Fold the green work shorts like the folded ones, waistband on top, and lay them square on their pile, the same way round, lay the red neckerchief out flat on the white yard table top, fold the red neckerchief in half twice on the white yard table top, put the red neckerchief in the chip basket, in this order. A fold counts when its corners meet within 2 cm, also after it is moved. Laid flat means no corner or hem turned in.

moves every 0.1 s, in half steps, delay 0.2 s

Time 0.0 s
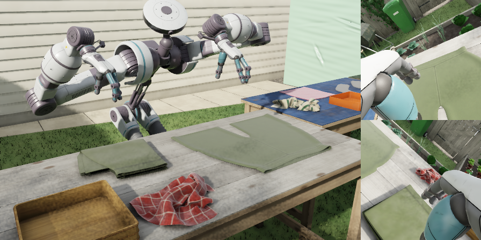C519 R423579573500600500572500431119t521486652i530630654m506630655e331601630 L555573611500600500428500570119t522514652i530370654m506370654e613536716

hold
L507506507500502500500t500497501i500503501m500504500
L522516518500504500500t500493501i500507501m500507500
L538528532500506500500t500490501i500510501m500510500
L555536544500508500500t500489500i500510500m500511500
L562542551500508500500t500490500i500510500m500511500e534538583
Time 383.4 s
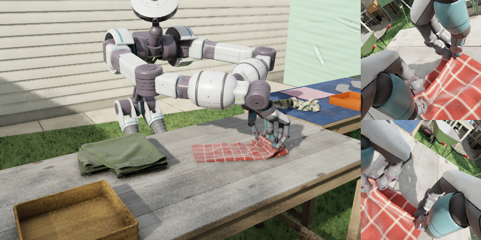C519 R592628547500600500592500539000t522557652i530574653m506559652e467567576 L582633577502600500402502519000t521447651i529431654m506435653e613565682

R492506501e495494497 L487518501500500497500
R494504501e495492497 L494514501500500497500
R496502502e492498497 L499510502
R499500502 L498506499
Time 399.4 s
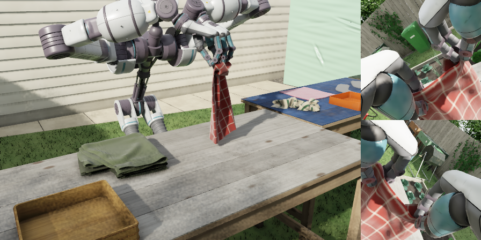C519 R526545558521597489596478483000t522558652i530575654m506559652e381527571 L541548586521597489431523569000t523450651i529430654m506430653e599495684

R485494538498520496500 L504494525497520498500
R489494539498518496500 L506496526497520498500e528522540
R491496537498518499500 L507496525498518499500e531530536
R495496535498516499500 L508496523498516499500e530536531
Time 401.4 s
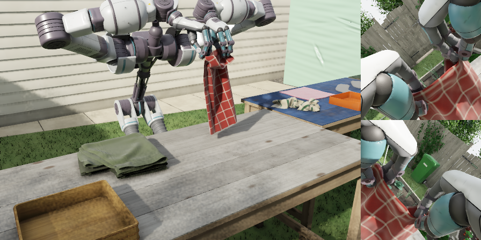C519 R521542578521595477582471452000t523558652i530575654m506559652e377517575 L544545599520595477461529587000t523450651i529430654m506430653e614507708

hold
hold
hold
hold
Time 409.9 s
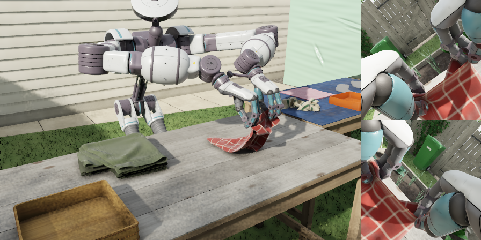C519 R561601532515597483580478444000t523558652i530575654m506559652e416543564 L586601554515597483454522586000t523450651i529430654m506430653e617537691

R514526483 L514526483
R513522485502500501500 L513524485
R510522485 L512522486
R511520488 L512518486500500500500
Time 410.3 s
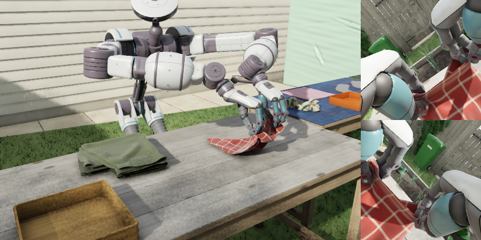C519 R564607528515598484580479444000t523558652i530575654m506559652e421547564 L589607551514598484453521586000t523450651i529430654m506430653e616541688

R510520490 L510520490
R510516490 L509516491e497504493
R507514490e512502501 L507514493e497500493
R505508493 L505506493
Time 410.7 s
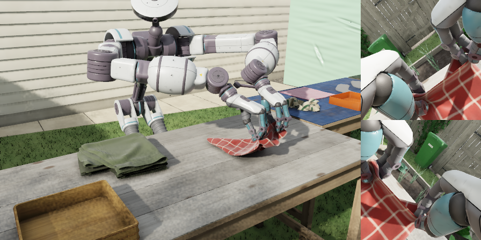C519 R566611526514598485580480444000t523558652i530575654m506559652e424549564 L591612548514598484453521586000t523450651i529430654m506430653e616544686

hold
hold
hold
hold
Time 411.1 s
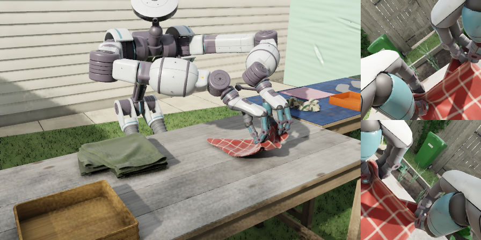C519 R567613524514598485580480444000t523558652i530575654m506559652e425549564 L592613547514598484453521586000t523450651i529430654m506430653e615544685

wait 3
R496496502 L499498504502500501500
R495492504499502502500 L497492508
R493484507 L496484509502502501500
R490476510 L492476511
R485468514 L488468514
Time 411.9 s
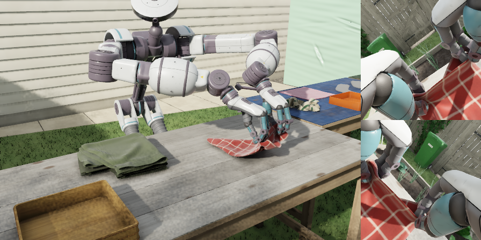C519 R567612525514598484580480444000t523558652i530575654m506559652e425549564 L592613547514598485453520586000t523450651i529430654m506430653e615543686

R481460516 L483460517
R478452521500502500500e476472500 L481450521e504472515
R474446526e473466500 L475444524500502500500e504466518
R471440531502502501500e467464501 L472438529e507466522
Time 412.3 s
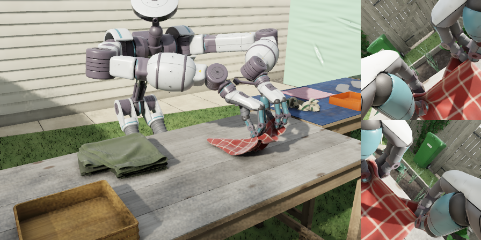C519 R564607528514598484580480443000t523558652i530575654m506559652e421546564 L590607550513598485454520587000t523450651i529430654m506430653e616541688

R464438533502504501500e463466503 L468436531500504500500e502468521
R462430537e460462504 L464432533e504468522
R457432540500504500500e457462506 L459430537502504501500e502466521
R453428545502504501500e454458506 L456430542502504501500e501464523
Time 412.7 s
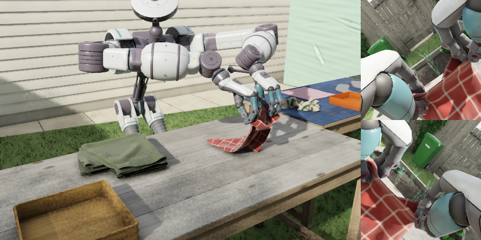C519 R559595533513598484579480442000t523558652i530575654m506559652e415540564 L585595555513598484455521587000t523450651i529430654m506430653e617534692

R446424548502504501500 L451422541502506501500e499458522
R443424553502506501500 L448426546502506501500e498460520
R439426555500506500500 L444426548502506501500e500462524
R436432555500506503500 L441432549500506500500e499468522
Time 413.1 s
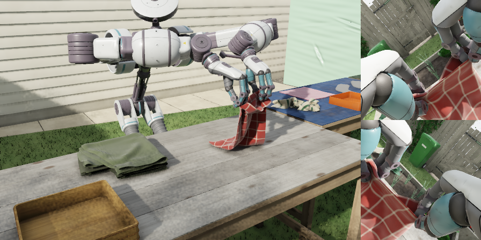C519 R549581542513598483577479440000t523558652i530575654m506559652e405532565 L576581563513598484458520588000t523450651i529430654m506430653e617527697

R436436555500506503500 L441434549500508500500e496468517
R438444556502508501500 L441444549502508501500e496468517
R438450556502508501500 L444450548502508501500e494470513
R439456555502508501500 L445456547502508501500e493474510
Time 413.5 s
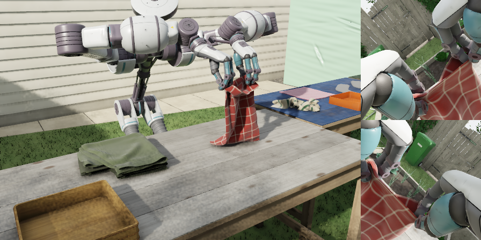C519 R537567553512598483575479437000t523558652i530575654m506559652e395524568 L564567573512598483462521590000t523450651i529430654m506430653e617521701

R441460552502508501500 L447460543502508501500e495474511
R446466548502508501500 L449464540502506501500e493474507
R450470546500506503500 L453470538500506500500e494478508
R455478539500506503500 L458478534500506500500
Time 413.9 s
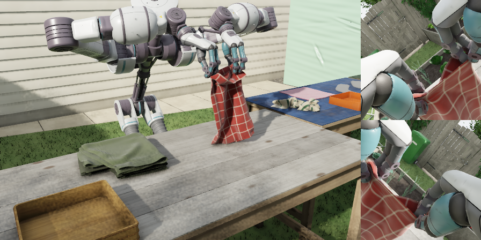C519 R524557564512598482571479432000t523558652i530575654m506559652e385520571 L553558583511598482467520592000t523450651i529430654m506430653e617515704

R461480534 L465480529502506501500
R469486530502504501500 L471486524502504501500
R474490523502504501500 L477488518502504501500
R484494516 L484492513
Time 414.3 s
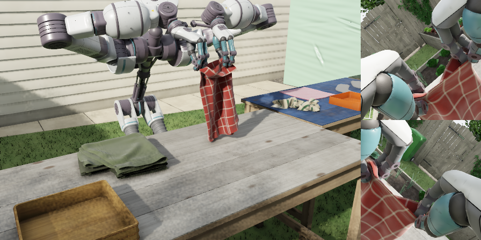C519 R515552573511598482568479430000t523558652i530575654m506559652e378517574 L544553590510598482471520593000t523450651i529430654m506430653e616512706

R490496510 L491494509500502500500
R497498505500502500500 L497498505
hold
hold
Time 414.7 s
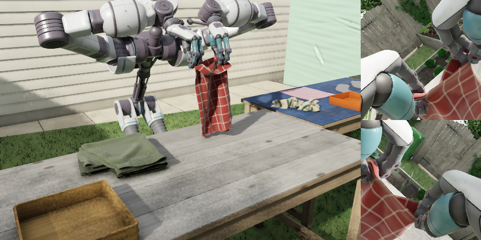C519 R511551576510598482567480429000t523558652i530575654m506559652e376516575 L541551593510598482472520594000t523450651i529430654m506430653e615510706

hold
hold
hold
hold
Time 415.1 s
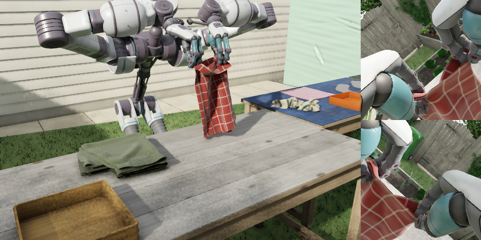C519 R511551576510598482566480428000t523558652i530575654m506559652e376516575 L541551593510598482472520594000t523450651i529430654m506430653e615510706

hold
hold
hold
B497500500
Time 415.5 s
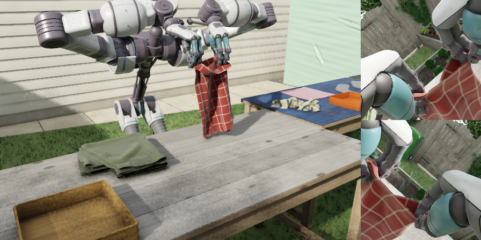C519 R511551576510598482566480428000t523558652i530575654m506559652e376516575 L541551593510598482472520594000t523450651i529430654m506430653e615510706

B489500500
B477500500
B463500500
R493492510 B451500501
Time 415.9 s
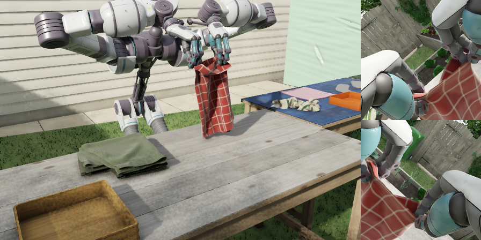C519 R511551577510598482566480428000t523558652i530575654m506559652e375516577 L540551594509598482472520594000t523450651i529430654m506430653e615510707

B441500501
B435500501
B431500500
B431500501
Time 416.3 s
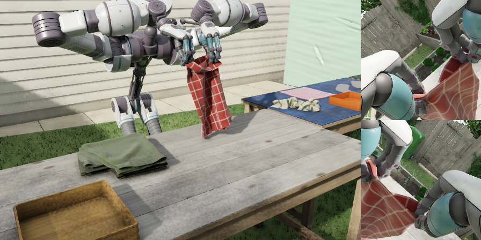C519 R502551593510598482567480428000t523558652i530575654m506559652e367516592 L531551610510598482472520594000t523450651i529430654m506430653e606510723

B433500501
B438500501
B446500500
B456500500
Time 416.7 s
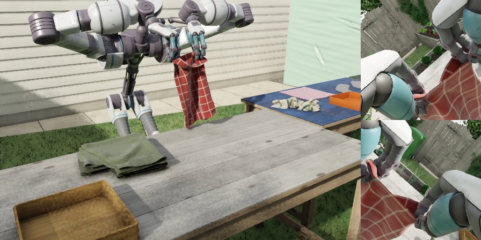C519 R488550617510598482567480428000t523558652i530575654m506559652e353516616 L518551634510598482472520594000t523450651i529430654m506430653e592510747

L503504492 B469500500
B482500500
hold
hold
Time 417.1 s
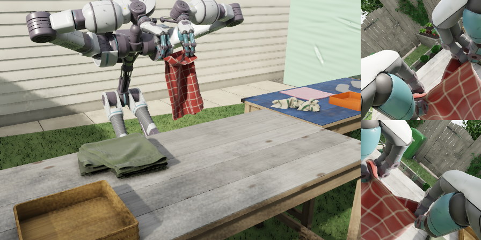C519 R478550634511598481567479428000t523558652i530575654m506559652e344516632 L508550651510598481472521594000t523450651i529430654m506430653e583510764

hold
hold
hold
hold
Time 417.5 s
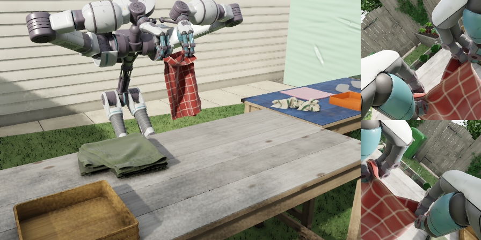C519 R478551634510598482567480428000t523558652i530575654m506559652e343516633 L508551651510598482472520594000t523450651i529430654m506430653e582510765

hold
hold
hold
hold
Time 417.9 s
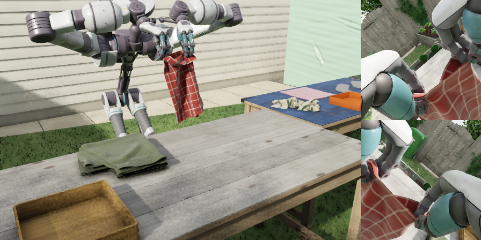C519 R478550635510598482567480428000t523558652i530575654m506559652e343516633 L508550652510598482472520594000t523450651i529430654m506430653e582510765

hold
hold
hold
hold
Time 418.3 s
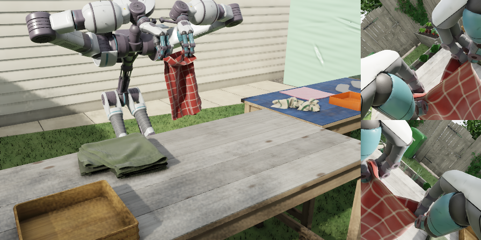C519 R478550635510598482567480428000t523558652i530575654m506559652e343516633 L508551652510598482472520594000t523450651i529430654m506430653e582510765

hold
hold
hold
hold
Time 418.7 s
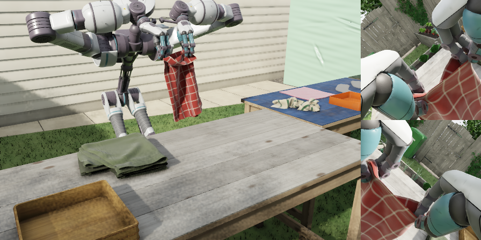C519 R478551635510598482567480428000t523558652i530575654m506559652e343516633 L508551651510598482472520594000t523450651i529430654m506430653e582510765

hold
hold
hold
hold
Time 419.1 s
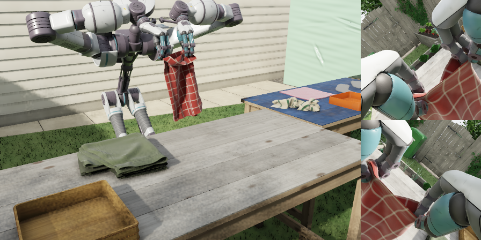C519 R478550635510598482567480428000t523558652i530575654m506559652e343516633 L508551652510598482472520594000t523450651i529430654m506430653e582510765

hold
hold
hold
hold
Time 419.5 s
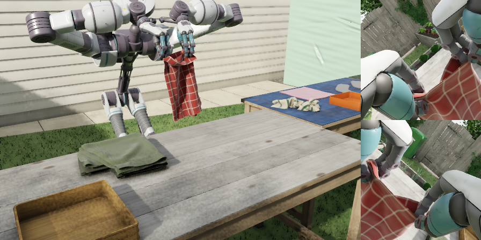C519 R478550635510598482567480428000t523558652i530575654m506559652e343516633 L508551652510598482472520594000t523450651i529430654m506430653e582510765

hold
hold
R498504503 L497506505
R496510509 L496512509
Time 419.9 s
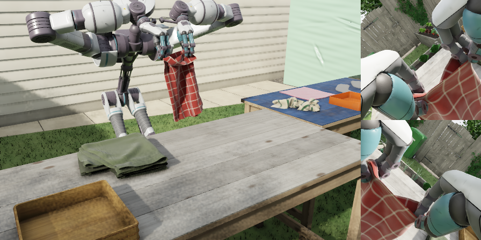C519 R478550635510598482567480428000t523558652i530575654m506559652e343516633 L508551652510598482472520594000t523450651i529430654m506430653e582510765

R492516514 L492516514
R491518516502500501500 L491518516
R491520516 L491520516503500500500
R492522514 L492522514
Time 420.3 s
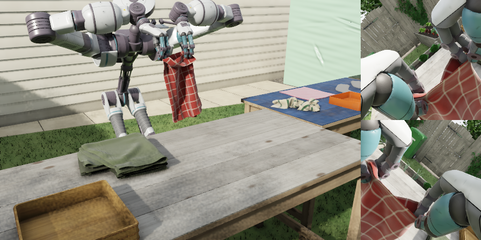C519 R477552636510598482567480428000t523558652i530575654m506559652e343517633 L507553653510598482472520594000t523450651i529430654m506430653e582511765

R492526511502500501500 L492524511
R495528507 L494528508502500501500
R498534503503500502500 L498534503503500502500e502510497
R500540503503500502500 L500542503e504514498
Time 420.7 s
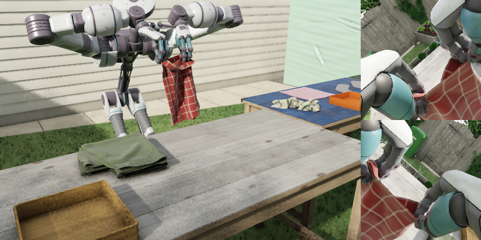C519 R476557639510598483567481428000t523558652i530575654m506559652e342519633 L505557656510598483472519594000t523450651i529430654m506430653e583513765

R499548502503500502500e500516497 L500548503503500502500e506520495
R499556502503500502500e499520494 L499556502503500502500e507526493
R499562502504500501500e500524493 L500562500505500503500e505524493
R500568500506500502500e499530492 L500568500
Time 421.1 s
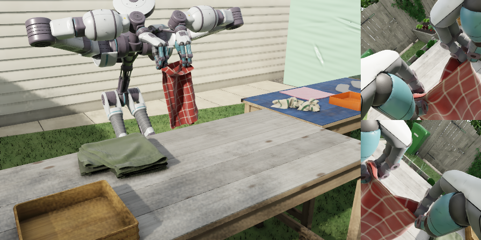C519 R475564640508598485567483428000t523559652i530575654m506559652e342522632 L505565657509598485472517594000t523450651i529430654m506430653e584516764

R500574500505500503500e503534490 L500574500505500503500
R500578500505500503500e503536490 L500578500505500503500
R500580500505500503500e504534491 L500580500506502502500
R500582500506500502500e503536492 L500580500506502502500
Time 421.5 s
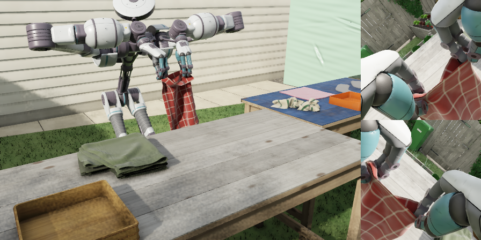C519 R475578640507599488567486427000t523559652i530575654m506559652e343527630 L505578657507599488472514595000t523450651i529430654m506430653e585521762

R500582500506500502500 L501582498505500503500
R500584497505500503500 L502582497507498505500
R503582495505500503500 L503584495507500505500e502546484
R505584493507500505500 L505582493507500505500e502540487
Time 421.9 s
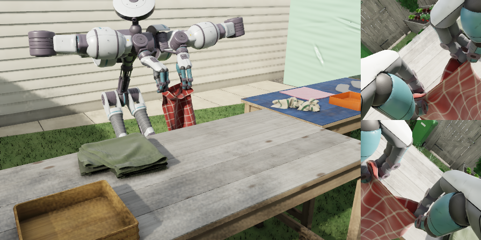C519 R475594640505600492567491427000t523559652i530575654m506559652e344535629 L505595657505600492472509596000t523450651i529430654m506430653e586530760

R504578491506500502500e506524495 L506578492e501538488
R504572491504500501500e508536496 L506574492503500502500e503538490
R506558487502500501500e508532496 L508560486e499532487
R510556483e509536494 L510554483
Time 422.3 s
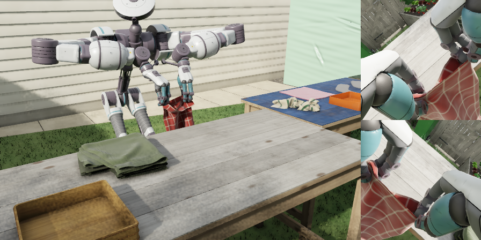C519 R476611639502600496568496426000t523559652i530575654m506559652e346542627 L505612656502600496471504596000t523450651i529430654m506430653e586538757

R516548470e513524495 L517548473500500500500
R521542463e516518494 L523542465
R523532457 L526534457
R524524456 L527522455
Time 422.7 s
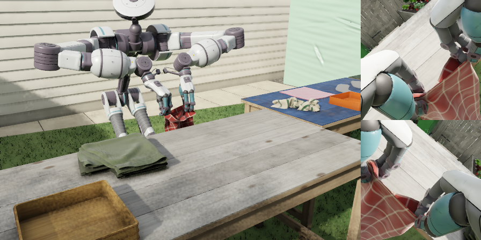C519 R478622635501600497568497426000t523559652i530575654m506559652e348548626 L507623652502600497472503596000t523450651i529430654m506430653e586544754

R524514456 L526512457
R524510456498500499500 L525508459497500500500e495502489
R525504454497500498500 L526506457496500499500e493498485
R525504454495500497500 L526504452495500497500
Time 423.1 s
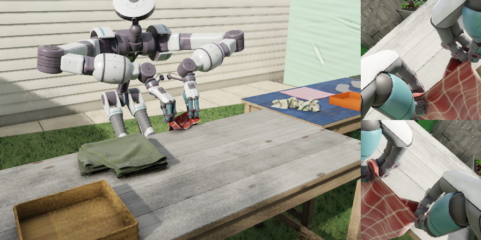C519 R483628627501600497568497426000t523559652i530575654m506559652e352551625 L512628644502600497472503596000t523450651i529430654m506430653e585547751

R525506454495500497500e515504496 L528504454495500497500
R526502452495500497500e515498496 L526500452494500498500
R527500455495500497500e522498496 L527500455494500498500
R526500457495500497500 L526502457
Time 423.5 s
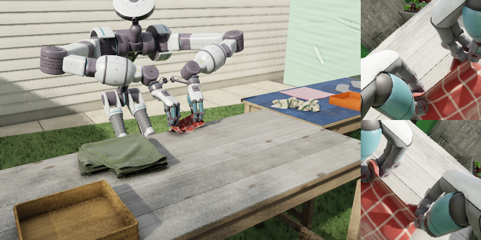C519 R488629618503600495568495427000t523559652i530575654m506559652e355552624 L517629634503600495472506596000t523450651i529430654m506430653e584547748

R524500456495500497500 L526500457495500497500
R524500456495500497500 L526500457
R523500457 L523500457495500497500e495500487
R523500460497500498500e520498497 L523500460e491498481
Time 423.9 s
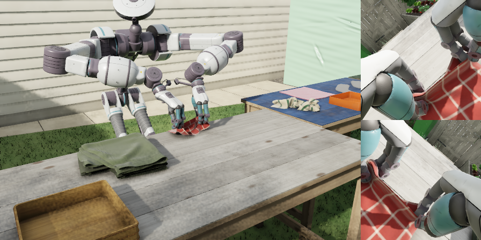C519 R493629608505600492568491427000t523559652i530575654m506559652e359552623 L523629625504600492472509596000t523450651i529430654m506430653e582548745

R522500459495500497500e520498497 L522500462496500499500e492502484
R522498462 L523496460494500498500e495504489
R521500463496500499500 L524500463e493504485
R521500463496500499500 L521500463497500498500e492504484
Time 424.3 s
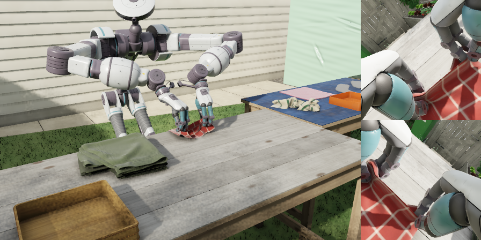C519 R498629600506599490567488427000t523559652i530575654m506559652e363552623 L527629617506599490472511595000t523450651i529430654m506430653e581548741

R519498462 L521498463497500498500e492502484
R520498465497500498500 L519498467497500498500e494502488
R518502468497500498500 L519502469497500498500e494504488
R518498468 L519498469e494502488
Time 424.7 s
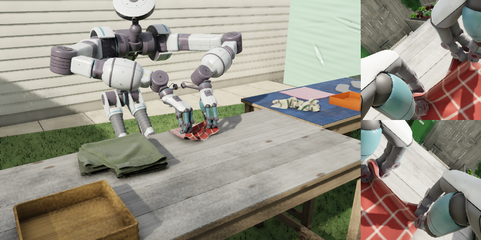C519 R502628592507599488568486427000t523559652i530575654m506559652e367552622 L532629609507599488472514595000t523450651i529430654m506430653e579549738

R516498470497500498500 L518498471496500499500e494504488
R515498472 L517498473e494502488
R514496473497502498500 L517496473
R513498475 L515498476498500499500
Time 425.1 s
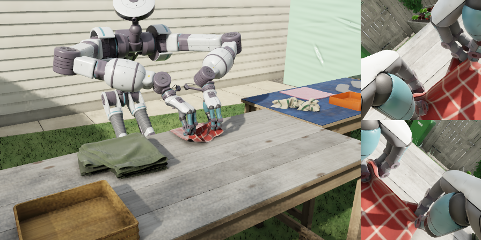C519 R506628586508599486567485428000t523559652i530575654m506558652e371552622 L535629603508599486472516595000t523450651i529430654m506430653e578550735

R512498476498500499500 L513498478
R512498479 L512498479497500498500
R511498481498500499500 L511496481
R509498484 L509498484
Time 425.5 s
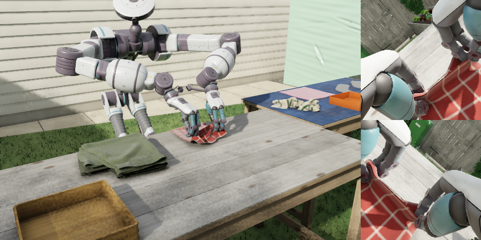C519 R509628581509598485567483428000t523559652i530575654m506558652e374553622 L538628598508599485472517595000t523450651i529430654m506430653e576550733

R509498484497500498500 L508496486
R506498487 L508498489
R503500492 L504498491
hold
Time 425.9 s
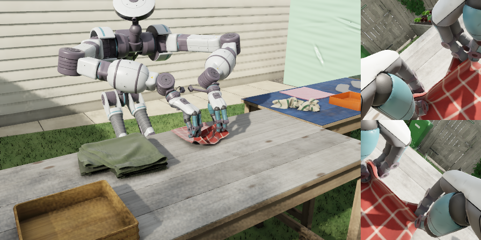C519 R511627577509598484567482428000t523559652i530575654m506558652e376553621 L540628594509598484472518594000t523450651i529430654m506430653e575550731

hold
hold
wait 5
R505500493499500502500 L505500496498500499500
R509500487e516492499 L510500490e496496495
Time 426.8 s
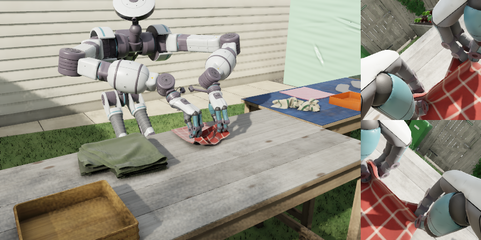C519 R511627576510598484567481428000t523559652i530575654m506558652e376554621 L541628593509598484473518594000t523450651i529430654m506430653e575551731

R513500482 L512500484498498499500
R514500480498500499500 L514498480498498499500
R516500477 L514500480498500499500
R516500474 L518498478
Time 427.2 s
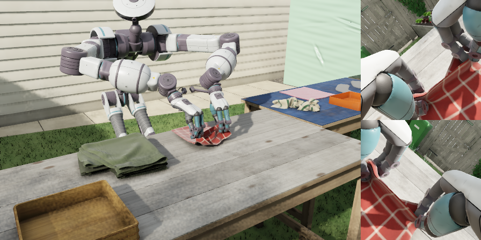C519 R513627574509598483567481428000t523559652i530575654m506558652e379553621 L542628591510598483472519594000t523450651i529430654m506430653e574550730

R520498472498500499500 L517498476498500499500
R521498471 L520498472497500498500e488500482
R522498466496500499500 L521498471e489498485
R521496463 L523496467e489500487
